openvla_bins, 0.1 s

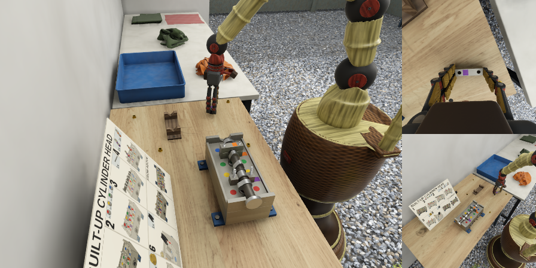R 58 -134 1165, -2 78 63, 27 -60 75, 71. Base. Camera 659, 1 -78 -63

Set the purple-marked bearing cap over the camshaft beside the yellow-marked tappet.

130 128 114 131 114 126 119 128 128 128
